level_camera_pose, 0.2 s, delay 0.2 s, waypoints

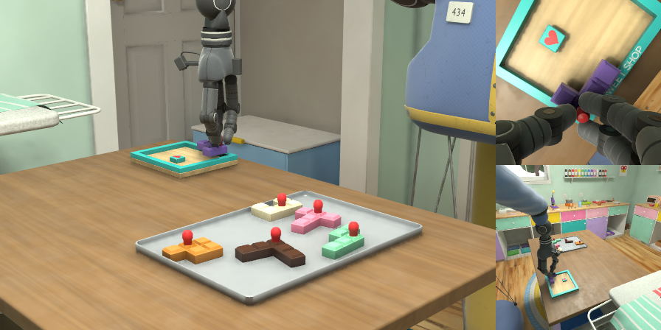R -62 342 1449, 0 100 0, 31 0 95, 0, tips 0 -13 176, 15 10 178, -15 10 178. Camera 408, 0 27 96, 100 1 0
R484586612500600500531500595000t500500500i500500500m500500500

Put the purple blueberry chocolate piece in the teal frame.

R485588612500600500531500595000t500504498i500497498m500497498
